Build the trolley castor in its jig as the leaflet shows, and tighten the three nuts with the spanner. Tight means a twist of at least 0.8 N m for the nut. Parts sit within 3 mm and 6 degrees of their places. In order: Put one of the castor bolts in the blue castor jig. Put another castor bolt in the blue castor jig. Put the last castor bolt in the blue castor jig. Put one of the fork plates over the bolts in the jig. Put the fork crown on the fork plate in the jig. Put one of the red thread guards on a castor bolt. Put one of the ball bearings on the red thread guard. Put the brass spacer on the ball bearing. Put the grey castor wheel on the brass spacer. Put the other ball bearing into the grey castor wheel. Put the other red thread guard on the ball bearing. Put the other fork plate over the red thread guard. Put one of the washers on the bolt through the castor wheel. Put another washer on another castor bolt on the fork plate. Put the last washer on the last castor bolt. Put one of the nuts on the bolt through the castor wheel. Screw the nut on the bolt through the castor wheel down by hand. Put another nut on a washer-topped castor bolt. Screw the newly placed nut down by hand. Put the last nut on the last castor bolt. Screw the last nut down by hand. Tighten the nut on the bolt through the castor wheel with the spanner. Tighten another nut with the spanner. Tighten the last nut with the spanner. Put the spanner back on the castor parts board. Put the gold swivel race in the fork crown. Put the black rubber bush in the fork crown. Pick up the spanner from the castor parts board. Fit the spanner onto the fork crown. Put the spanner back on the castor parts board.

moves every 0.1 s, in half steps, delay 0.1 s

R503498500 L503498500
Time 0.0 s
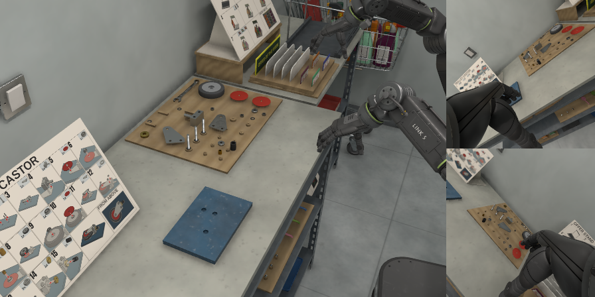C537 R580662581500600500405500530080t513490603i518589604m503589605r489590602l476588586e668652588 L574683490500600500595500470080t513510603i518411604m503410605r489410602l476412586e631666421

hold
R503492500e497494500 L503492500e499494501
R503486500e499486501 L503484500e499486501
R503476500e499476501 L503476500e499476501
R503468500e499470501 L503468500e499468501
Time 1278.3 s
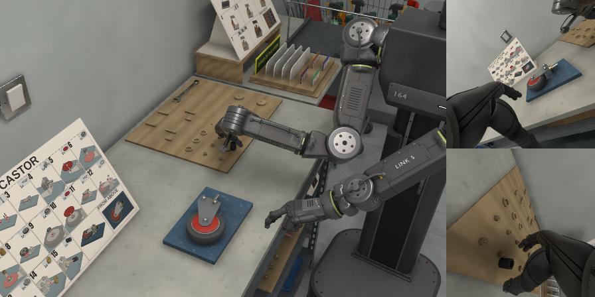C537 R506722552538585536431500573061t513505605i519577606m505579605r491533555l482533550e579692505 L537705442471596503595529489080t513510603i520414605m505410606r492466555l482467550e632627445

R505508503t500508500i500488500m500488500
R505508503t500506500i500493500m500493500
R503508503t500503500i500495500m500495500
R503510503t500503499m500498499
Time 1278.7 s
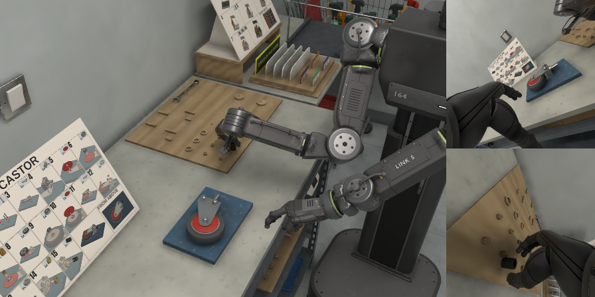C537 R506724552538585536431500572037t513515605i519564605m505565605r491533555l482533550e580694507 L537705442471596503595529489080t513510603i520414605m505410606r492466555l482467550e632627445

R503510503t501513497i500493499m500493498r500501498l500500499
R504512502t500502500i500498500m500498500r500501500l501500500
R503510500t500508499i500495499m500495499r500500499l500500499
R503510500t499494501i500503500m500502501r500500501l500500501
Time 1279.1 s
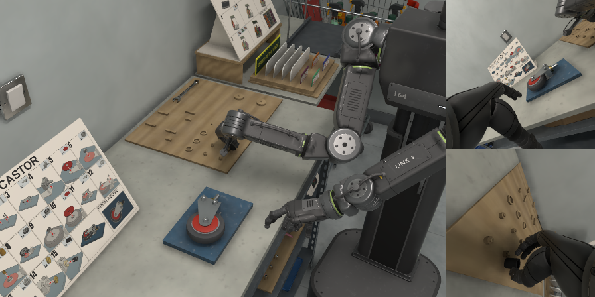C537 R506726553538585536431500572023t513523603i519558605m505560604r491534554l482533549e580694507 L537705442471596503595529489080t513510603i520414605m505410606r492466555l482467550e632627445

hold
R503502500t500494501r500500501
hold
hold
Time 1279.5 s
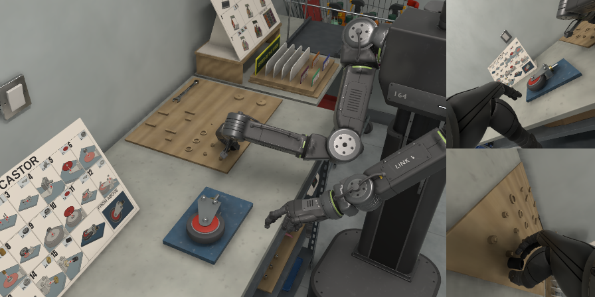C537 R506727552538585536431500573030t512518604i520561605m505561605r491534555l482533550e580695508 L537705442471596503595529489080t513510603i520414605m505410606r492466555l482467550e632627445

Rt500505500i500496500m500495500
hold
Rt500505500i500496500m500495500
R503498500501500499500t500504500i500496500m500495500
Rt500504500i500496500m500495500
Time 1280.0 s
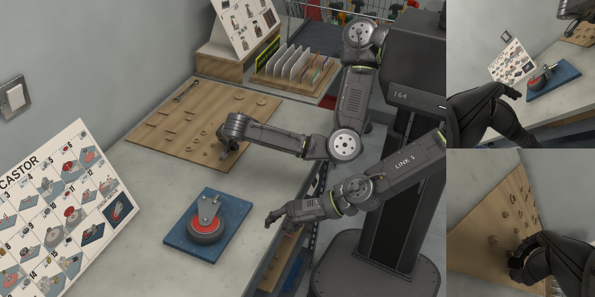C537 R506727552538585536431500572022t513522604i519557605m505556605r491534555l482533550e580695508 L537705442471596503595529489080t513510603i520414605m505410606r492466555l482467550e632627445

Rt500504500i500496500m500495500
Rt500504500i500496500m500495500
Rt500499500i500496501m500500499
Rt500502499i501500500m500498499
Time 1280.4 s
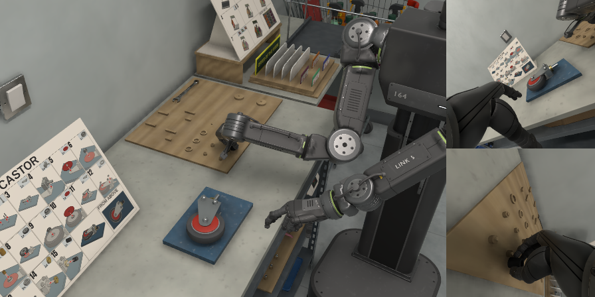C537 R506727552539584537431500572015t513525605i520553605m505552606r491534555l482533550e580695508 L537705442471596503595529489080t513510603i520414605m505410606r492466555l482467550e632627445

Rt500507498i500499499m500496498r500500499l501500499
Rt501509498r500500497l501500498
Rt500507498
Rl500500498
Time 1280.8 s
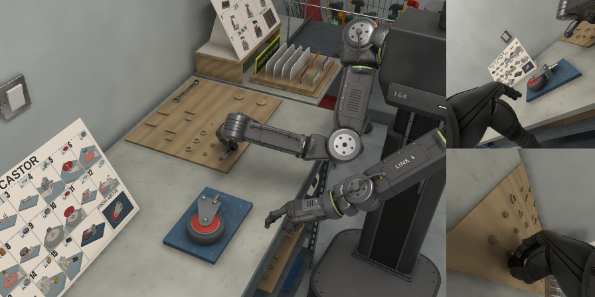C537 R507727552539584537431500572013t513526604i520552605m505552605r491534554l482533549e580695508 L537705442471596503595529489080t513510603i520414605m505410606r492466555l482467550e632627445

Ri499498499r500500498l500500498
R501498501e496488490
Rt501506499r500501498l500501498e491458463
R501498501e484428439
